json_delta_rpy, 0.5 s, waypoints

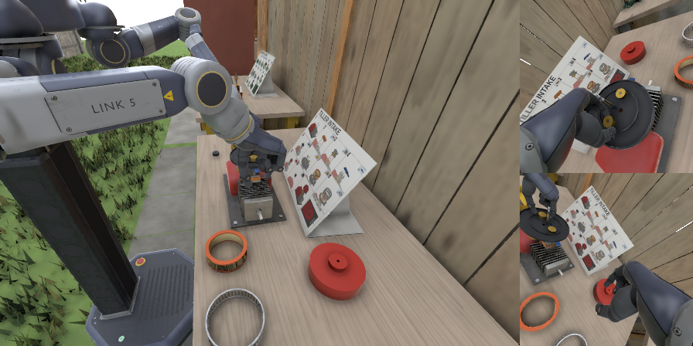R 463 -290 321, 0 0 -100, 90 43 0, 22, tips 14 21 125, 16 73 125, 7 43 74, -10 41 66, -22 39 60. L 499 44 221, 0 0 -100, -79 61 0, 13, tips 15 -28 124, 16 -67 126, 7 -44 63, -10 -42 56, -22 -42 51. Base. Camera 380 -688 606, 18 81 -56, 98 -20 1

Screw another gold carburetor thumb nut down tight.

{"right": {"position": {"x": 0.2, "y": 0.4, "z": -0.2}, "thumb": {"thumb_x": -0.6, "thumb_y": -0.4, "thumb_z": 0.0}, "index": {"index_x": 0.0, "index_y": 0.1, "index_z": 0.0}, "middle": {"middle_x": 0.0, "middle_y": 0.0, "middle_z": 0.2}, "ring": {"ring_x": 0.0, "ring_y": 0.0, "ring_z": 0.1}, "little": {"little_x": 0.1, "little_y": 0.0, "little_z": 0.1}}, "left": {"position": {"x": 1.8, "y": 0.3, "z": 0.5}, "rotation": {"roll": 0.1, "pitch": -0.4, "yaw": 56.2}, "grip": 0.16, "thumb": {"thumb_x": 0.8, "thumb_y": 2.4, "thumb_z": 0.0}, "index": {"index_x": -1.0, "index_y": -1.5, "index_z": -0.4}, "middle": {"middle_x": 0.0, "middle_y": 1.0, "middle_z": 6.0}, "ring": {"ring_x": 0.1, "ring_y": 0.4, "ring_z": 5.0}, "little": {"little_x": 0.9, "little_y": 3.3, "little_z": 3.3}}}
